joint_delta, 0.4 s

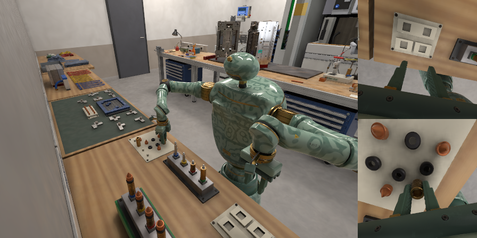R joints 100 67 -100 126 113 -97 143, 406 -289 23, 1 0 -100, -81 -58 -1, 23. L joints 126 69 -94 114 154 -130 94, 424 339 209, 0 -1 -100, 1 -100 1, 40. Torso joints 263. Base. Camera 865 565 700, -49 -73 -48, -82 57 -2

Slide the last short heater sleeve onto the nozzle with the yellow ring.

R537458507505550469546477 L500500500500500500500500 B500500500
